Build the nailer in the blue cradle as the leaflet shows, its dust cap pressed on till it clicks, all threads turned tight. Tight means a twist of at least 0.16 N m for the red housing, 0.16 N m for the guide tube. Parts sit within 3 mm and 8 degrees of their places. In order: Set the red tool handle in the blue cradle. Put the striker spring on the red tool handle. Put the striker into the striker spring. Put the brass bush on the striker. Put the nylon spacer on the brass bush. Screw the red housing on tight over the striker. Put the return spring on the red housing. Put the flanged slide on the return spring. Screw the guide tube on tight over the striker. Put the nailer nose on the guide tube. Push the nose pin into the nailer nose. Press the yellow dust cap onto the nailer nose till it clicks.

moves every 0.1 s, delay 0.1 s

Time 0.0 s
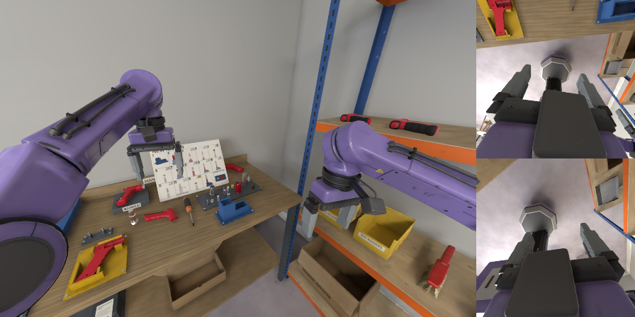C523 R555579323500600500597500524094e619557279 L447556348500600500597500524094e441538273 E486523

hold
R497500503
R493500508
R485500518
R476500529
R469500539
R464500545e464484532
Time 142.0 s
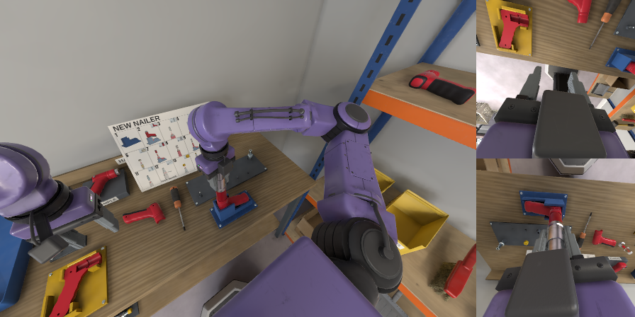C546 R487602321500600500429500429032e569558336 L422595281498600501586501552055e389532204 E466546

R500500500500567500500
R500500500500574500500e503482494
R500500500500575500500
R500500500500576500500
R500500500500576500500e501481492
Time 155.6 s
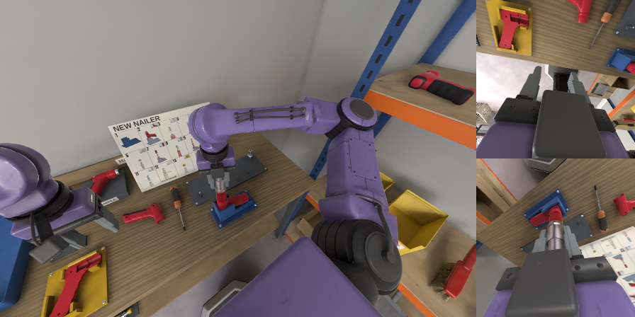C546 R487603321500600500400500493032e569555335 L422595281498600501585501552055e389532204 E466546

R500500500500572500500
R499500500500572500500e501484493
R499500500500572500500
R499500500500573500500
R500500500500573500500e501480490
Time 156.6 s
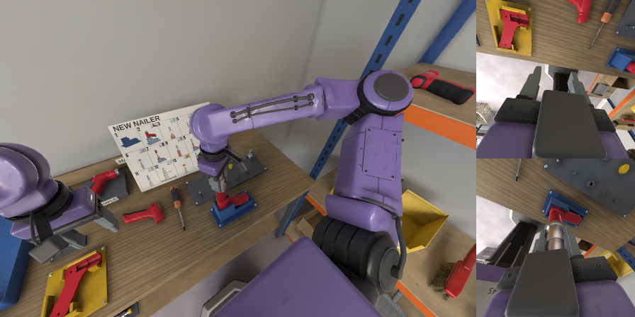C546 R487603321500600500547500588032e570538327 L422595281498600501585501552055e389532205 E466546

R500500500500572500500e497477484
R500500500500571500500
R500500500500562500500e496479483
R500500500500550500500
R500500500500535500500
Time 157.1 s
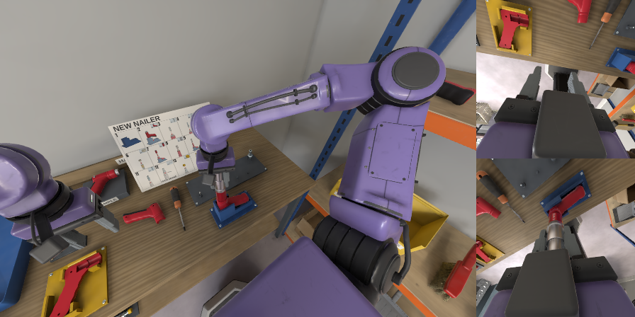C546 R487603321500600500600500508032e568527320 L422595281498600501585501552055e389532205 E466546

R500500500500525500500
R500500500500517500500
R500500500500513500500
Re500499499
hold
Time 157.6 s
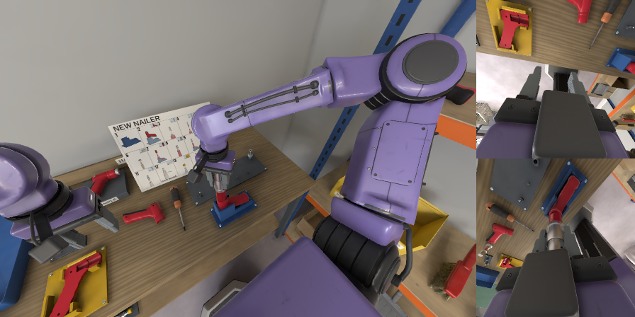C546 R487603321500600500597500476032e567523316 L422595281498600501585501552055e389532205 E466546

hold
hold
R500500500500501500514
hold
hold
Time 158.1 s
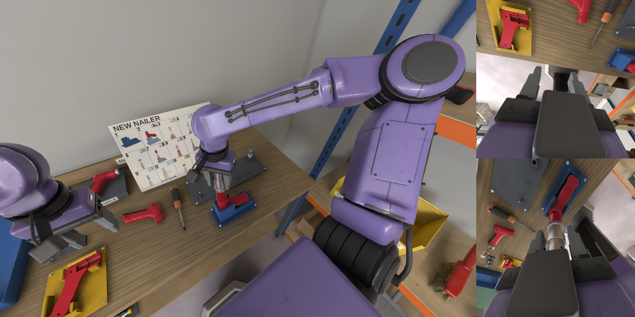C546 R487603321500600500597500474046e567523316 L422595281498600501586501552055e389532205 E466546

hold
R500499500
R500492500
R500483500e504498497
R500467500e508500498
R501455501500500500497e510503499
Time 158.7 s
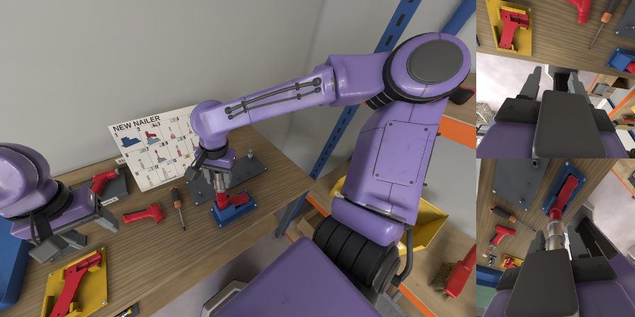C546 R487599321500600500596500474046e568523315 L422595281498600501585501552055e389532204 E466546

R505452512500496500500e513508503
R510459525500493500500e514515509
R516478541500489500500e515523515
R521497553500487500496e515527518
R524513559500486499500e515529518
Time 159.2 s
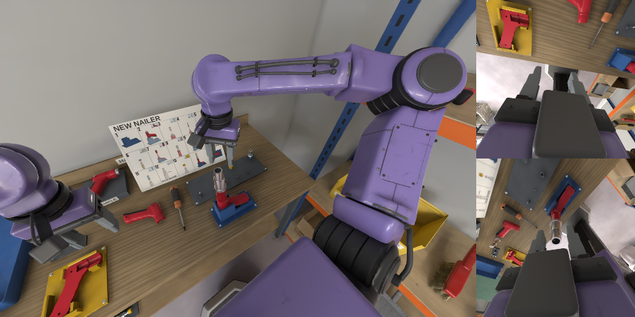C546 R490583330499600500598501482039e573527318 L422595281498600501585501552055e389532205 E466546

R524520559500485499500e513529517
R523525557500485499500
R522528556501485500495
R522531555501486500500
R522533554501486500500
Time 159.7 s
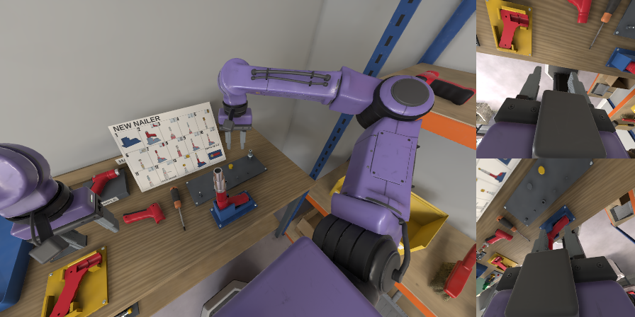C546 R499591352500600499600500501034e578539324 L422595281498600501586501552055e389532204 E466546

R522536553501485500500e502526512
R521538551501485500500e500526512
R520541550501485500500e498525512
R519543548501486500497e494522512
R518545546501485500500e492521512
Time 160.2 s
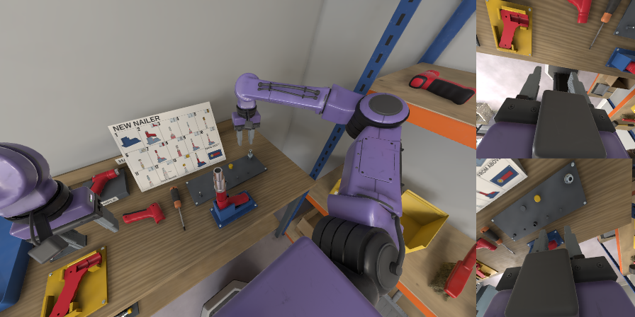C546 R509608376500600500597500524034e579550329 L422595281498600501586501552055e389532204 E466546

R517548543501485500500e490522512
R515549539501485500500e488522512
R513549534501486500500
R510541526501489500500
R507530518501492500500
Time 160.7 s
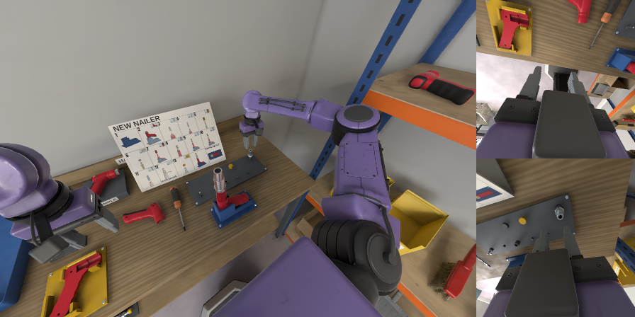C546 R516628393500600499590500544031e575559334 L422595281498600501586501552055e389532204 E466546

R503517509
hold
hold
hold
hold
R500504500
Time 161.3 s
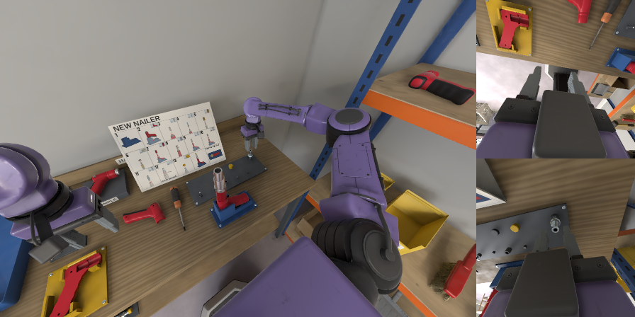C546 R517634396500600500587500549031e573562336 L422595281498600501585501552055e389532204 E466546

R500509500
R500518500
R499523500
R499523500
R500517500
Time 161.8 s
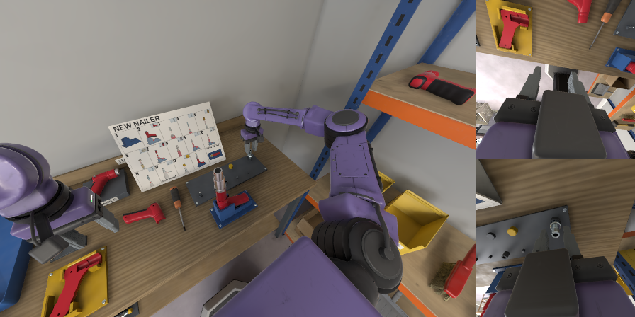C546 R517640396500600500587500549031e572563336 L422595281498600501586501552055e389532204 E466546

R500510500
R500505499
hold
hold
hold
R500500500500500500469
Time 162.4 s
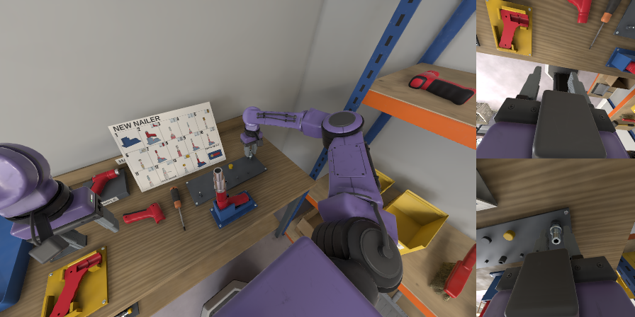C546 R517644396500600500587500549031e571564337 L422595281498600501586501552055e389532204 E466546

hold
hold
hold
R500495500
R500488500
R499475498500496500500e506495497
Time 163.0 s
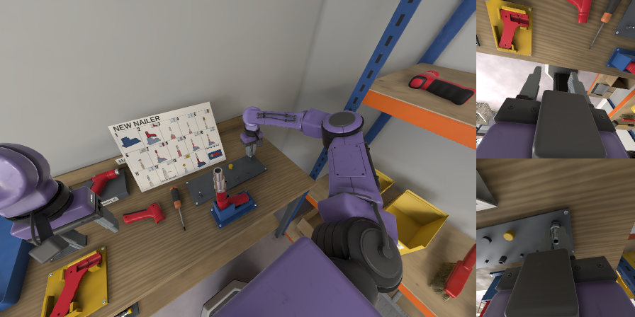C546 R517643396500600500587500549014e571564337 L422595281498600501585501552055e389532204 E466546

R498463495500489500500
R496453489500483500500
R494449483500479500500
R490450476500477500500
R488452471500476500500
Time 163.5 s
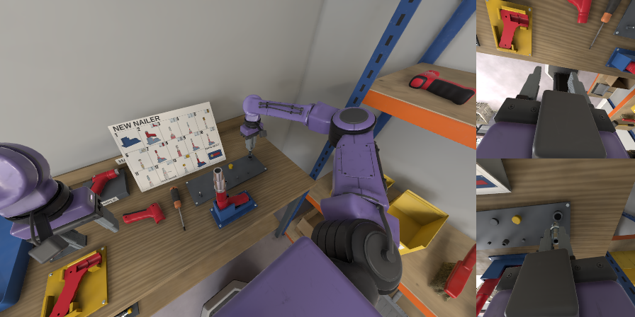C546 R516628393500600500579500562014e575560335 L422595281498600501586501552055e389532204 E466546

R486454467499476500500e510489493
R486456464499477500500
R486458462499477499500
R485460461500476499500
R484462460500476499500
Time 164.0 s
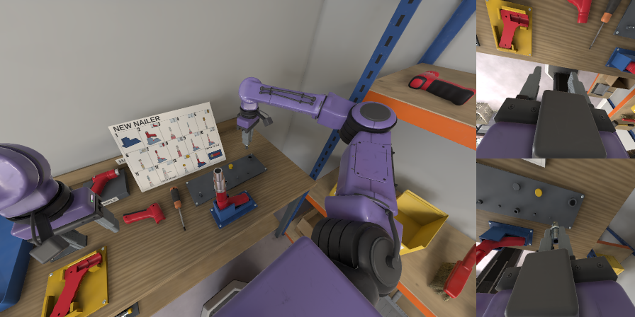C546 R511609380499600500553500585014e579555331 L422595281498600501585501552055e389532204 E466546

R483463458499476500500
R482465457499476500500
R482466456499476500500e497488496
R482467455499476500500
R482468455499477500500
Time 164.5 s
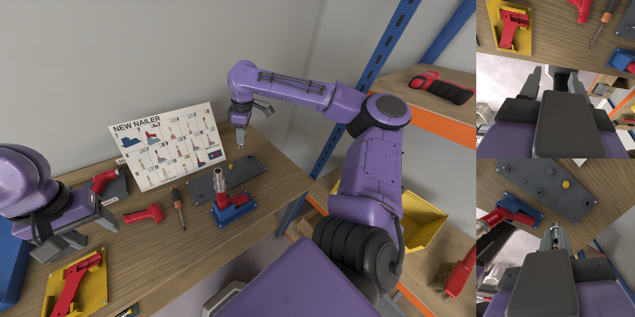C546 R504594363500600501520499598014e580549329 L422595281498600501585501552055e389532204 E466546

R481469454499477500500
R481470453500476500500
R481472452500476500500
R481474452500476500500e487483497
R480477451499477500500e484484498
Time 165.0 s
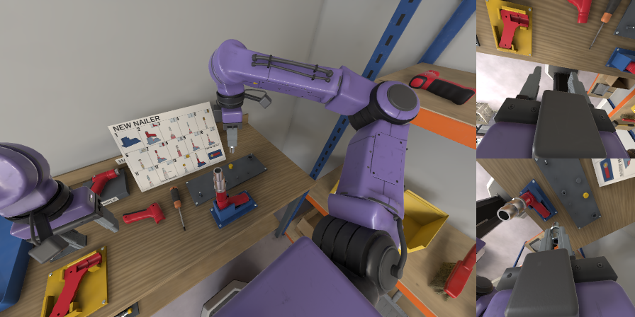C546 R496580343500600501486499599014e577542327 L422595281498600501585501552055e389532204 E466546

R480481450499477500500e482485498
R482488455499479500500e484488498
R486496464500483500500
R491502477500489500500
hold
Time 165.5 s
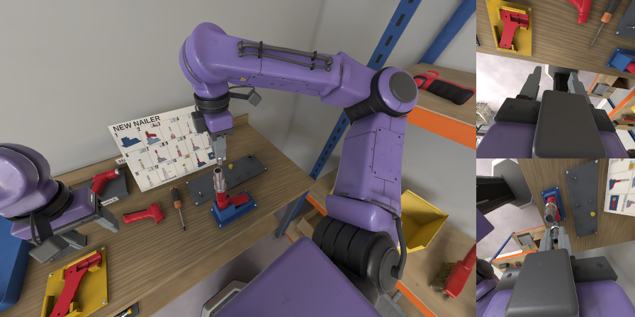C546 R488573324500600500455500589014e570536326 L423595281498600501585501552055e389532205 E466546

hold
R500500500
hold
hold
R500501500
R500503500
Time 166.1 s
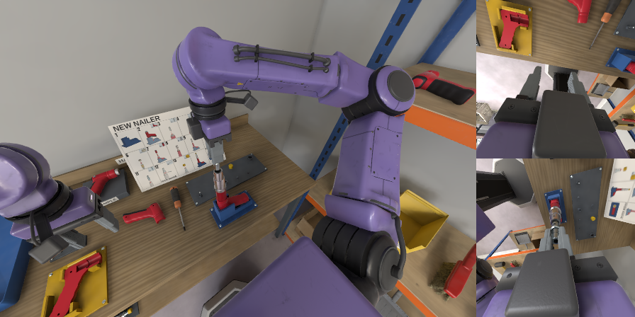C546 R487574321500600500451500587014e569536326 L422595281498600501586501552055e389532205 E466546

R501506500
R501507500
R501507499
R500507499
R500507500
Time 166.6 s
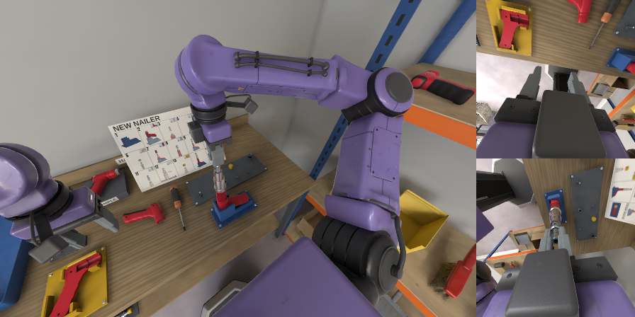C546 R487577321500600500451500587014e570537326 L422595281498600501586501552055e389532204 E466546

R500507500
R500507500
R500507500
R500507500
R500507500
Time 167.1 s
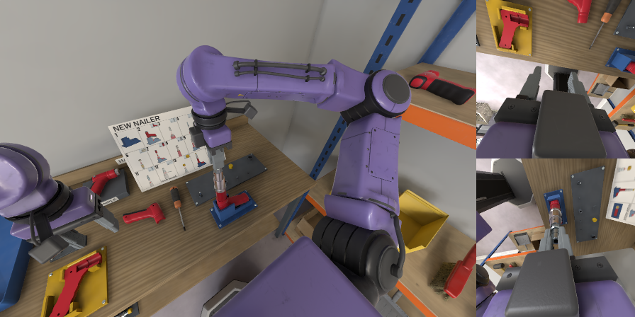C546 R487580321500600500451500587014e570538327 L422595281498600501585501552055e389532204 E466546

R500507500
R500507500
R500506500
R500504499
hold
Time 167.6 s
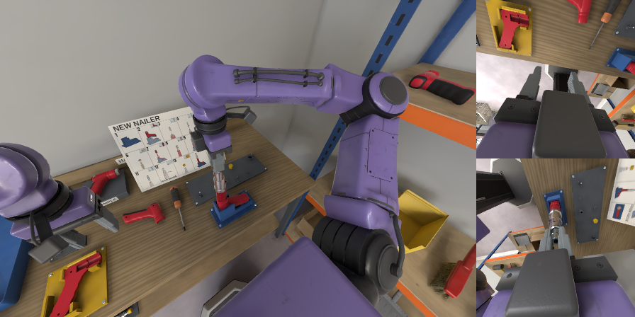C546 R487583321500600500451500587014e570539328 L422595281498600501585501552055e389532204 E466546

hold
R500500500
hold
R500500500500500500515 L501500501500499500497
L504502505500496500500
R500499500 L508505512500491500494
R500492500 L515514524500483499500
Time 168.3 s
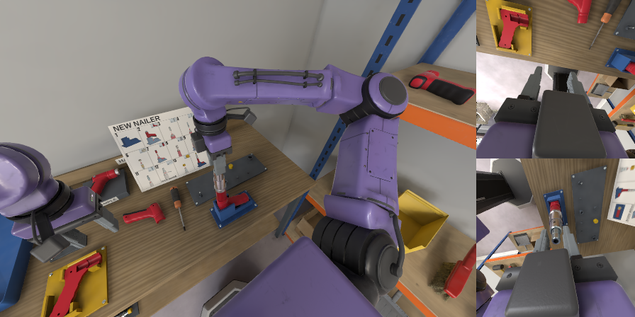C546 R487583321500600500451500587029e570539328 L423595282498600501585501553052e390532205 E466546

R501484502 L522523535500475499493
R503474507e500494496 L528531542500469500500e523492552
R507470515 L530535545500466500492e527495556
R513480531499500500503 L531537545501464500500e530500556
R519495545499500500504 L530538546501464499493e533503555
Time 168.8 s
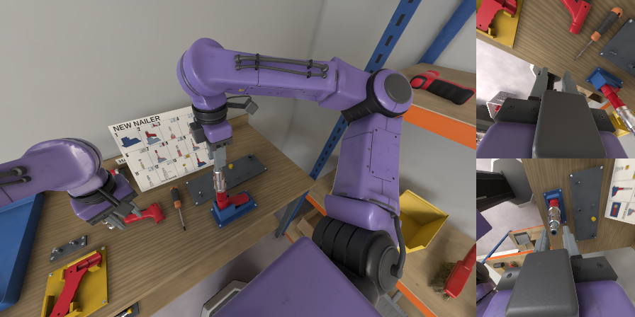C546 R488576323500600500451500587029e570537327 L432604295498600499561502579031e397528223 E466546

R524512555 L530539546501464500500e535507553
R525521558 L530539547501465500496e538512552
R525527558 L531539546501465500500e539517549
R524529556501500500504 L531539545502465499500
R523530555 L530538545502464499500
